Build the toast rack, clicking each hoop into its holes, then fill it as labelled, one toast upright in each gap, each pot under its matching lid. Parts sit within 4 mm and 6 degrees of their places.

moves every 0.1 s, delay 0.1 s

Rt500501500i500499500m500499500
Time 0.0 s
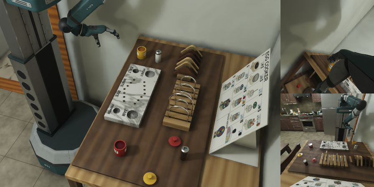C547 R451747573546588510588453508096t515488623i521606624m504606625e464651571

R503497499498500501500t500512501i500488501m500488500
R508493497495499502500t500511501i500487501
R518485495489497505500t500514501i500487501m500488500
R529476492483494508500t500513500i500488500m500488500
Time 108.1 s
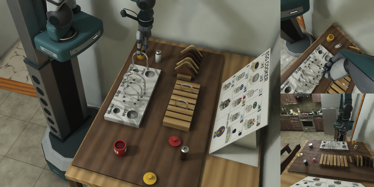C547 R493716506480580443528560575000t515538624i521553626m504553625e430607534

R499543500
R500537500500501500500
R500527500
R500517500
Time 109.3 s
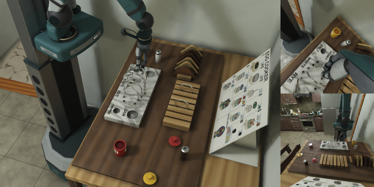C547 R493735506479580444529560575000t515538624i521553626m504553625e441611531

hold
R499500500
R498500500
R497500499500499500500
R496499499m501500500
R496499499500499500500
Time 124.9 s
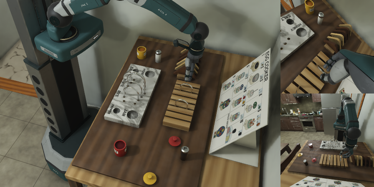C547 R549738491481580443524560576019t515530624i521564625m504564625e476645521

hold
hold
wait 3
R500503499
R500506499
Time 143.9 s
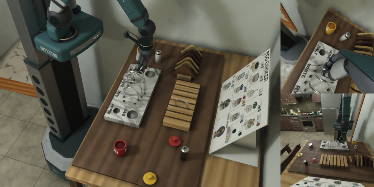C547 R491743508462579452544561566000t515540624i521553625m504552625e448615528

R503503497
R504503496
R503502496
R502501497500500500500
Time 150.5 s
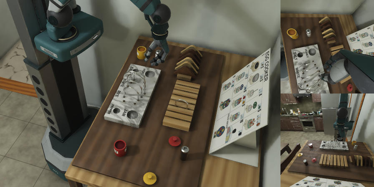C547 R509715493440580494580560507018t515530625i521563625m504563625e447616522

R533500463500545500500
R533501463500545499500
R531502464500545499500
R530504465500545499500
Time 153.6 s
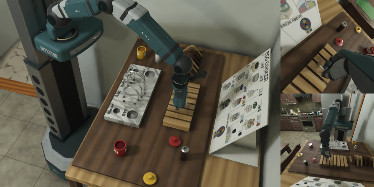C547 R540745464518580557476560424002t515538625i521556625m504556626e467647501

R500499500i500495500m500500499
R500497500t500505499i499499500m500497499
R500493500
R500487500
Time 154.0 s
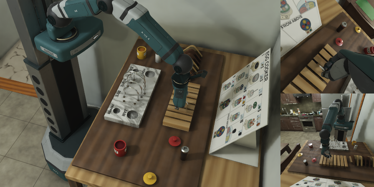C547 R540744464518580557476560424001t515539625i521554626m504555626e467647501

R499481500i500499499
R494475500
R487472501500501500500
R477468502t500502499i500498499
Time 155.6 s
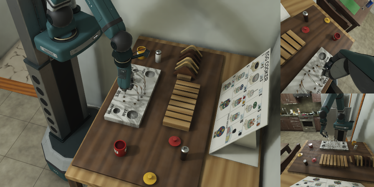C547 R484723468521580556473560425000t515542624i521554625m504553625e430611515

R495535500i500499500
R499529500
R500520500
R500511500
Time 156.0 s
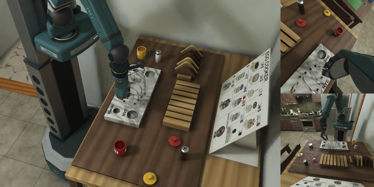C547 R482737468521580557471560426000t515542624i521554625m504553625e434615509

R500505500
R500502500
hold
hold
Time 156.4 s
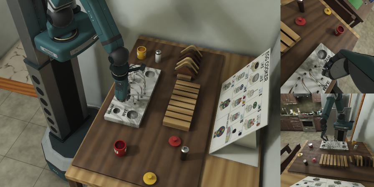C547 R482739468521580556471560425000t515542624i521554625m504553625e435616508

hold
hold
hold
hold
R500500500500501500500
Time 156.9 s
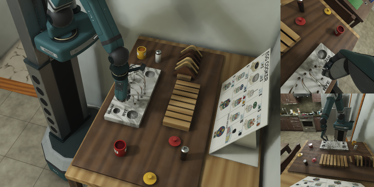C547 R482739468521580556471560425000t515542624i521554625m504553625e435616508

R500500500500502500500
R501501500500503500500
R502502499500505500500
R502502499500506500500
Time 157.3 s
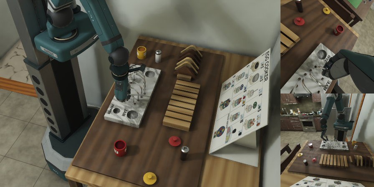C547 R482739468524580555468560427000t515542624i521554625m504553625e435616508

R502501500500505500500
R501501500500504500500
hold
hold
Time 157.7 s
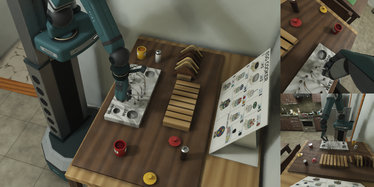C547 R483740468527580554464560429000t515542624i521554625m504553625e436616508

R500500500499501500500
Rm500499499
R500500500500500500500
hold
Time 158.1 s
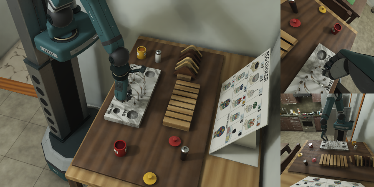C547 R483740468528580553463560429000t515542624i521554625m504553625e435616508

hold
hold
R501500500
hold
R501501500
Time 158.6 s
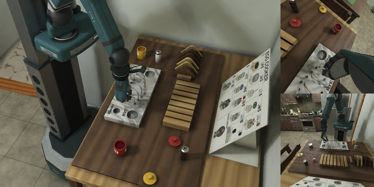C547 R483740468528580553463560429000t515542624i521554625m504553625e436616508

R500502500
R500503500
R500504500
R500504500
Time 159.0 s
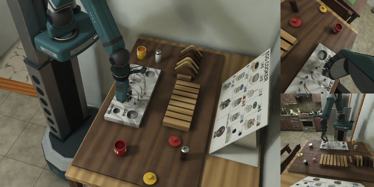C547 R483741468528580553463560429000t515542624i521554625m504553625e436617507

R500504500
R500503500
R500502500
hold
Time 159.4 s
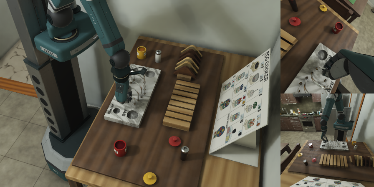C547 R483742468528580553463560429000t515542624i521554625m504552625e437617506

hold
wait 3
R500501501
R500502503
R500502506
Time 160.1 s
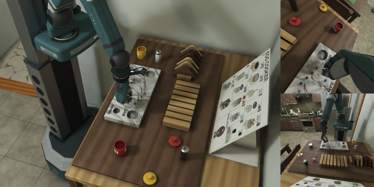C547 R483743469528580553463560429000t515542624i521554625m504552625e437617506

R499501508
R499501509
R500502509
R500502507
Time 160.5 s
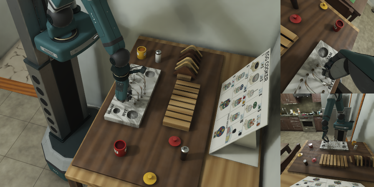C547 R483743472528580553463560429000t515542624i521554625m504552625e437617507

R500502505
hold
hold
hold
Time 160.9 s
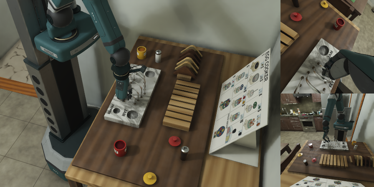C547 R483744473528580553463560429000t515542624i521554625m504552625e437617508

Rt500501500i500501500m500501501
R500500499t500496500i500504500m500505501
Rt500490500i500508500m500509500
Rt500489500i500508500m500510500
R499499498
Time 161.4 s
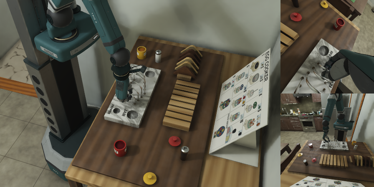C547 R483744473528580553463560429007t515537624i521559625m504558625e437617508

R498497497t500495500
R498494494
R497491493t500506500i500496500m500495500
R497491493500499500500t500505500
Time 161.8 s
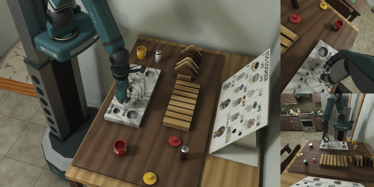C547 R483742471528580553463560429018t515531624i521563625m504564625e437616508

R498491495500497500500i500495500m500495500
R501492500500493500500t500504500i500495500m500495500
R504493504500490500500t500504500i500495500m500495500
R505495505500490500500i500495500m500495500
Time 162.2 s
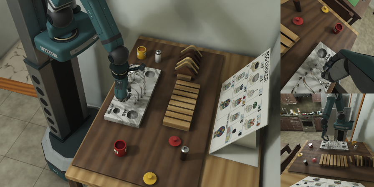C547 R482739471523580556470560426004t515537624i521556625m504556626e435615509

R503497504500492500500t500504500i500495500m500494500
R501498502t500504500i500496500
Rt500504500
Rt501504499i500496499m500498499
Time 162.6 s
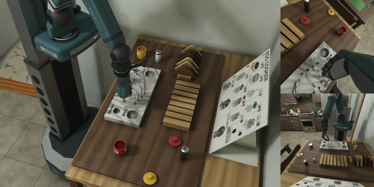C547 R483738472519580557475560424000t515541625i521552626m504550626e435615510

Rt501508497i499493497m501497498
Ri499494498
Rt501504499i500496499m500499500
Rt501503499
hold
Ri499497499
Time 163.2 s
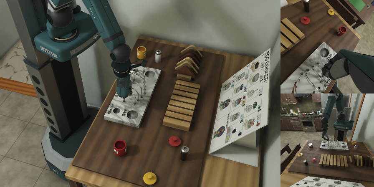C547 R483738472519580557475560424000t515541624i522551626m504549625e435615510

R500500500500499500500
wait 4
Rt500503499i500498499
hold
hold
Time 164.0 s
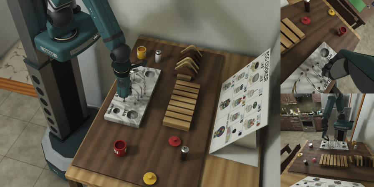C547 R483738472518580557476560424000t515541624i521551626m504549625e435615510

Rt501504499i500497499
hold
R501502501
R502503502500501500500
R501505501
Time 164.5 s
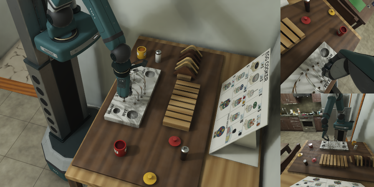C547 R483738472518580557476560424000t515541624i521551626m504549625e435615510

R500506500
R499507499i500498499
R499509499t501504499
R499512500t501504498m500501500
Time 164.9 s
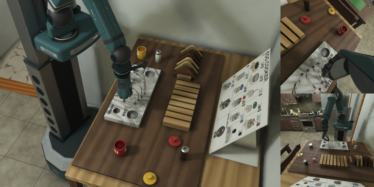C547 R483740472519580557475560424000t514539625i521546624m504546624e436616509

R499514501
R500515502i501505502
R500515504
Rt501508498
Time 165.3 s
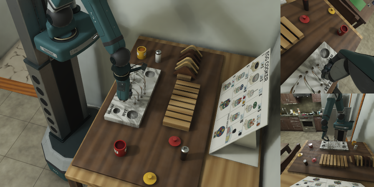C547 R483742471519580557476560424000t513534625i520540621m505542620e437617507

Rt502514496i501506503m500506504
Rt503520494i501503502m500503503
hold
R500511505i500503502
R501508505t503516496i501506503m499505504
R500504505t503514497i501507503m499506504
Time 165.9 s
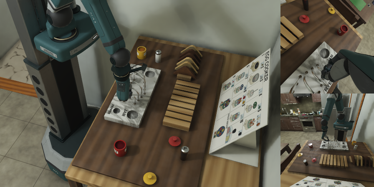C547 R483742471519580557475560424000t513535625i520540621m505542621e437617507

R499496505i500506503
R495489503500501500500
R485484499499505499500t502506498i500506502m500507502
R474481493498509498500t502496500i500511502m500512502
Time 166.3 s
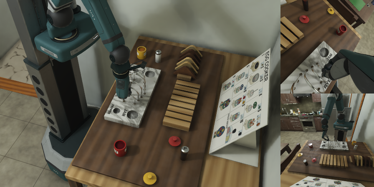C547 R481737471521580556473560424000t513540625i521548625m504548624e433614510

R462483489498513498500t502490500i500514501m499517503
R454486487497516498500i500513501m500512501
R450487487497517498500i500508500
R449487487496518498500
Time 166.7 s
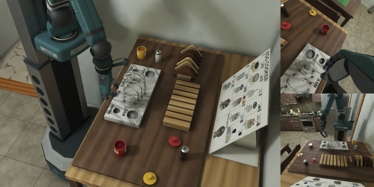C547 R466732467533581548461558428016t515531625i521562626m504563626e424609515

R449487487496518498500i500502499
R449487486496517498500
R449487486496517498500
R449488486496518499500
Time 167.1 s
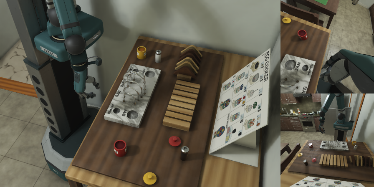C547 R445726461546582533446556437019t515530625i521564625m504564626e413605522

R448488486496518499500
R448487486496517499500
R448487486495517499500
R448487487495517499500
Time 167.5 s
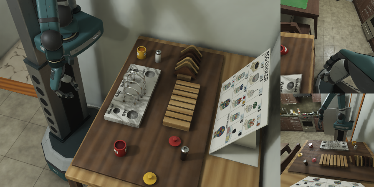C547 R422720454555583512430553452020t515530625i521565625m504564626e406603531

R450488487496517500500
R455490489497515500500
R467492491497511500500
R478495495498507500500
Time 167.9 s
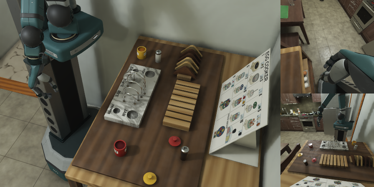C547 R407716449556583497422551464020t515530625i521565625m504564626e404603533

R488498498
hold
hold
hold
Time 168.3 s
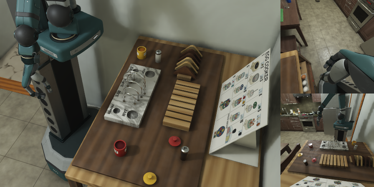C547 R403715448556583494421551467020t515530625i521565625m504564626e404603533

hold
B500500503
B500500509
B499500516
B499500522
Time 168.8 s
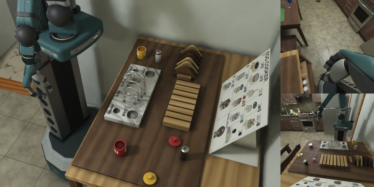C547 R404715448556583495421551465020t515530625i521565625m504564626e404603533

B499500527
R501500500 B499500533
B498500539
B498500544
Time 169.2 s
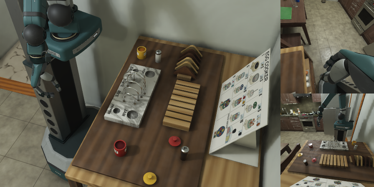C547 R414715450556583500425551457020t515530625i521565625m504564626e405603535

B498500549
B498500554
B497500559
B497500563
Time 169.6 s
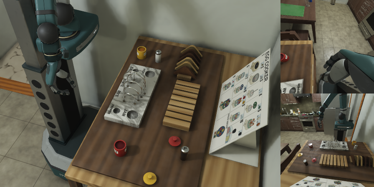C547 R429715455555583509433551446020t515530625i521565625m504564626e407603538

B497500567
B497500571
R501500500 B497500574
B496500578
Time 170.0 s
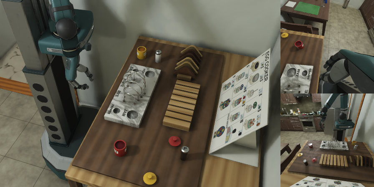C547 R447715465552583520445551434020t515530625i521565625m504564626e408603541

B496500580
B496500583
B497500585
B496500587
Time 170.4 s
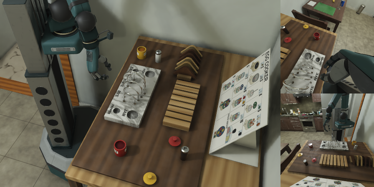C547 R465715481546583532463551422020t515530625i521565625m504564626e409603546

B496500587
B496500588
B496500589
B496500589
